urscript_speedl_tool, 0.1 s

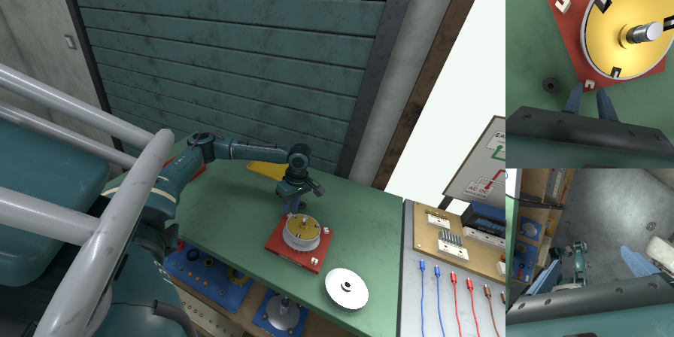R 207 311 -128, 0 100 0, 17 0 -98, 110. L 152 575 580, 1 100 0, -86 0 -52, 27. Base. Camera 633, 3 58 81, 100 -4 0

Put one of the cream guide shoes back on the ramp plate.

speedl(in_tool([0.000, 0.000, 0.000, 0.00, 0.00, 0.00]), a=5) # right
rq_move(0) # right
speedl(in_tool([0.007, 0.002, 0.054, 0.00, 0.00, 0.00]), a=5) # left
rq_move(192) # left
set_base([0.000, 0.000, 0.00])
